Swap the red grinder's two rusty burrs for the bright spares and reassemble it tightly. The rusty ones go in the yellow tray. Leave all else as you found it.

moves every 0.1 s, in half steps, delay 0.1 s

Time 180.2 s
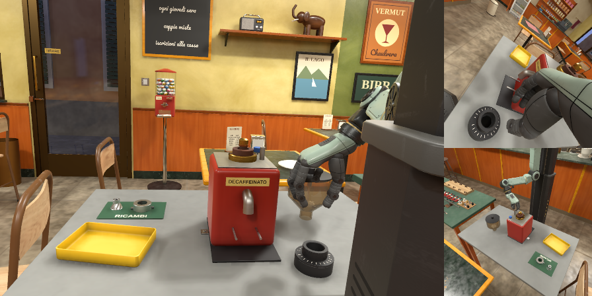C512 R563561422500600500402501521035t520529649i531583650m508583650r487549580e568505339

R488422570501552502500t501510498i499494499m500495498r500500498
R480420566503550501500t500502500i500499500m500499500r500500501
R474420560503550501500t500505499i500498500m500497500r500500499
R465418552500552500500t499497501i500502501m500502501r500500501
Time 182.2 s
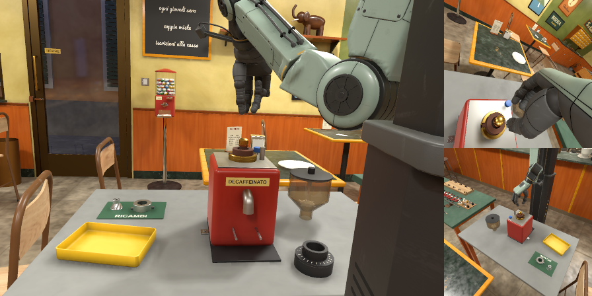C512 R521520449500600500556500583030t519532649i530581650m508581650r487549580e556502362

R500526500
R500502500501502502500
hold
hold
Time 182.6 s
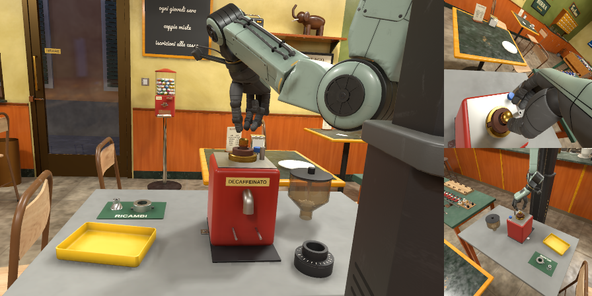C512 R521527450500600500564500577030t519532649i530581650m508581650r487549580e556502362

R500522500500512500500
R500542500500524500500t500502500i500497500m500499500
R500542500499520498500t500506500i500493500m500495500
R500532500500510500500t500509500i500490499m500492500
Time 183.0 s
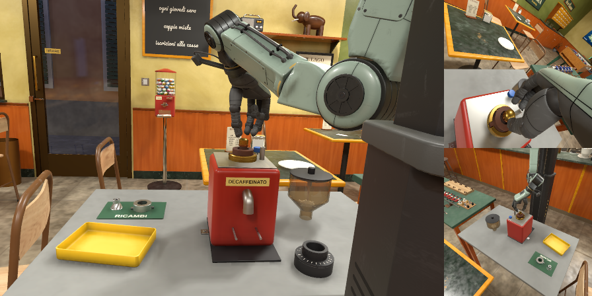C512 R521531450500600500571500571029t519532649i530580650m508580650r487549580e555502363

R500518500500504500500t500511500i500493499m500490500
Rt500499500i500494500m500495500
Ri500499500
Rt501509497i499496498m500498498r500500499
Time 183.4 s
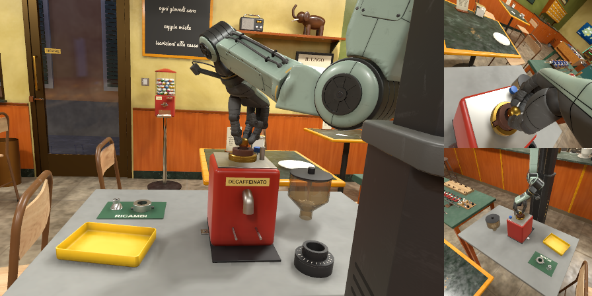C512 R521535450500600500574500567017t519536650i531573650m508573650r487549580e555502363

Rt501518495i499494497m500495497r500500496
R499500498t502524493i499492497m500493497
Rt502522494r500500496
Ri498491497r500500497
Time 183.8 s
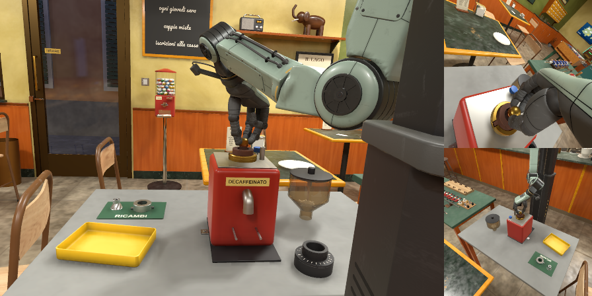C512 R521536449500600500574500567015t520537649i531572650m508572649r487549576e555502363

R503500501500496500500t501519494i498490497r500500497
R503500501500480500500r500501497
R503500501500464500500
R502500499501456502500r500501497
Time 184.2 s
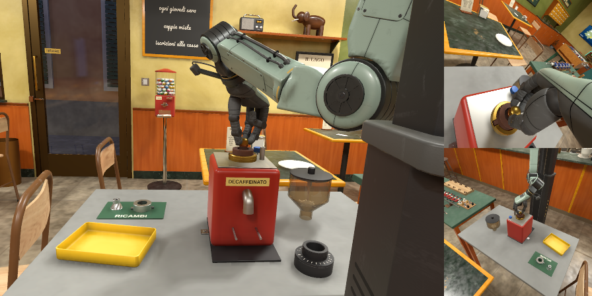C512 R521536449500600500567500574015t520538649i531572650m508572649r487549572e557503360

R502500499501452502500
R502500499500442500500r500501497
R503500501500432500500
R502500499503430501500
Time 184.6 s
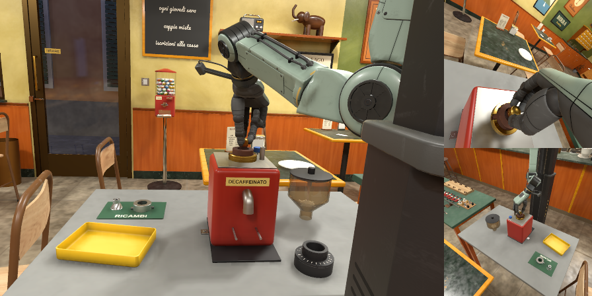C512 R521536449500600499532501595015t520538649i531572650m508572649r487550569e564505353

R502500499503432501500r500501499
R500500500501434502500
R501500502500436500500
R502500499500438500500
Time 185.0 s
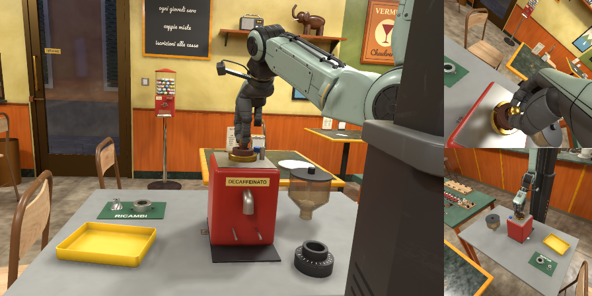C512 R521535449500600500482500598015t520538649i531572650m508572650r486551568e568505348

R500500500501438502500
R500500500501436502500
R502500499500436500500
R500500500500436500500
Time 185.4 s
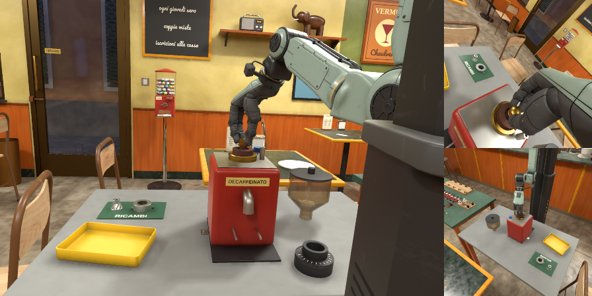C512 R521535449500600500439500579015t519538649i531573650m508572650r486551568e568505351

R500500500498434501500
R500500500498428501500
R500500500498424501500
R500500500500420500500
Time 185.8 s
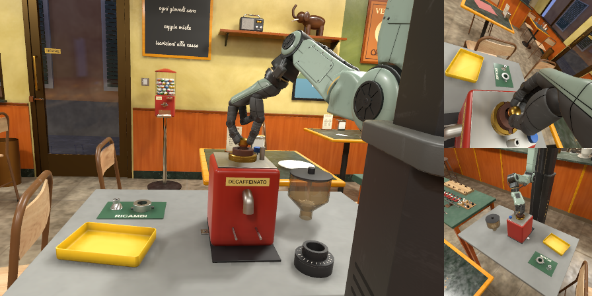C512 R521535449500600500407500538015t519538649i531572650m508572650r486551568e567503364

R500500500500412500500
R500500500497418499500
R500500500497454499500
R500500500500486500500
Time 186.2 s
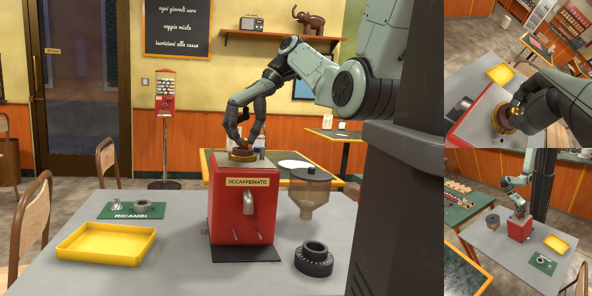C512 R521535450500600500401500483015t519538649i531572650m508572650r486551568e565499378

hold
hold
Rt502512497i499493498m500494498
Rt501503499i500498499m500499499
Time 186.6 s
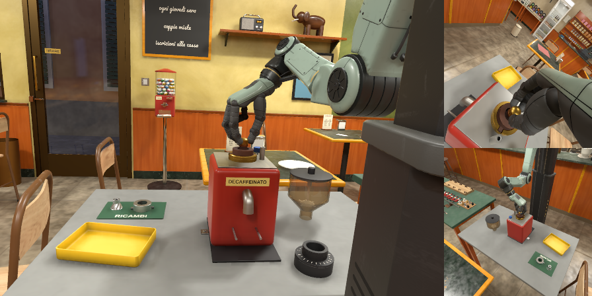C512 R521535450500600500403500477015t519538649i531572650m508572650r486551568e564499379

R500500500500502500500t500499500i500501500m500501500
R501500497500510500500
R502500499499542498500t500499500i500501500m500501500
R500500500499574498500i500501500m500501500
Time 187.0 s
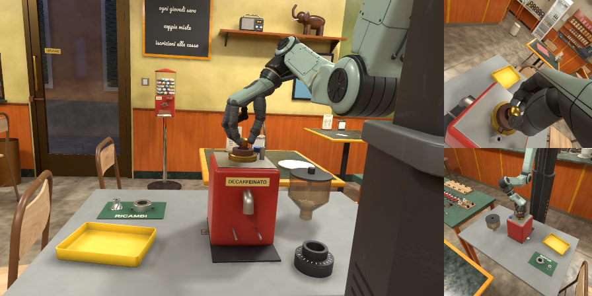C512 R521535450500600500401500484019t519536649i532574650m508574650r486551568e565500376

R499500498500586500500t500497500i500504500m500504500
R501500497503586501500t501494500i499508500m500507500r500498504
R500498500503580501500i499507500r500497507
R500498500502574499500t500498500i499503500m500503500r500497508
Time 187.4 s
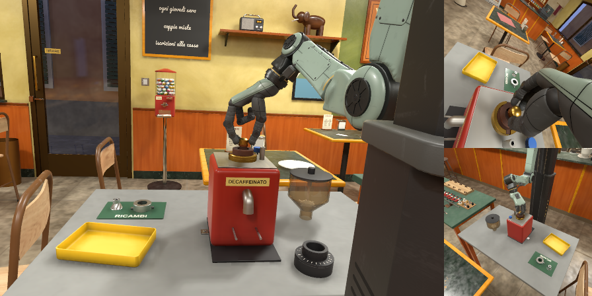C512 R521536449500600499411500545028t519532649i531579650m508579650r487550570e567504359

R501500502502570499500r500499507
R500500500502566499500t500501500r500500505
R500500500502564499500
R500500500502562499500r500500502
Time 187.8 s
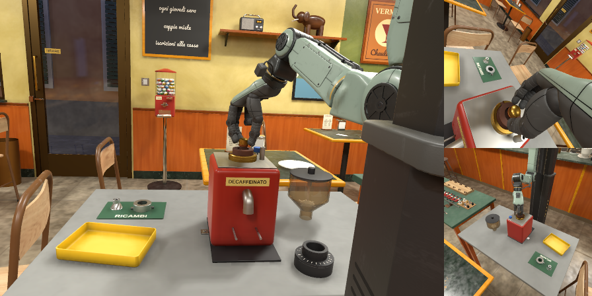C512 R521535449500600499440501580031t519531649i530581650m508581650r487548578e568505351

R498498501502560499500
R498500501502560499500
R498500501500562500500
R500500500500562500500
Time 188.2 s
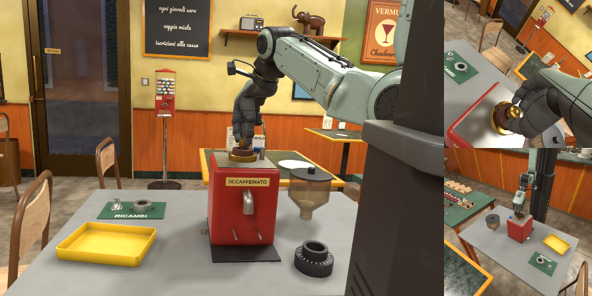C512 R521535449500600500489500599030t519531649i530581650m508581650r487548580e568505349

R500500500500564500500
R498500501500568500500
R498500501499574498500t500504500i500497500m500497500
R498500501499580498500t500507500i500493500m500493500
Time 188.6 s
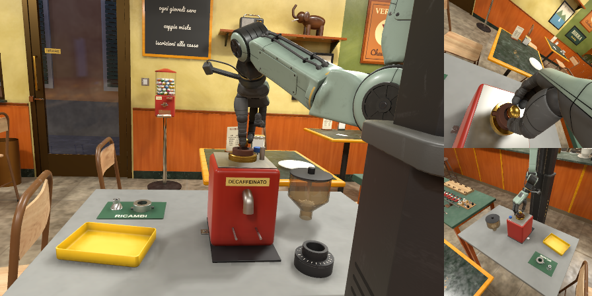C512 R521535449499600500539500592030t519531649i530581650m508581650r487548580e562504355

R498500501497574499500t500510500i500490500m500490500
R498500501497544499500t500502500i500498500m500499500
Rt501504498i500501499m500501499r500500499
R502500499500502500500t502509497i499499498m500500498r500500496
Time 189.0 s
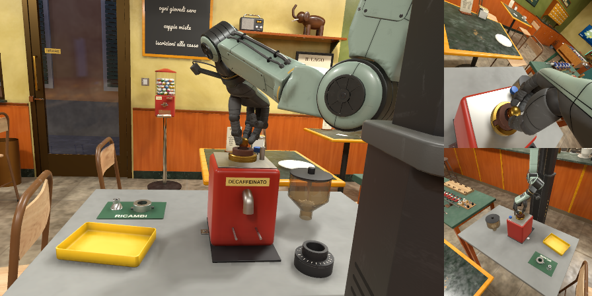C512 R521535449500600500574500567019t518536649i531574650m508575650r487548580e555502363

Rt502513496i499496498m499496498
Rr500500496
R501500502498492501500t501513497i500495499m500496499r500500497
R501500504498460501500i500494499r500500497
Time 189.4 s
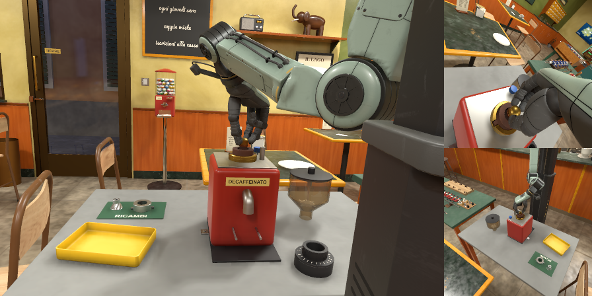C512 R521536449500600500574500568017t519538648i530575649m508573648r487548575e555502362

R503498503500428500500r500501497
R503498501501420502500t502513496i499495499r500501497
R501500502501424502500r500501497
R501500502500428500500r500501497
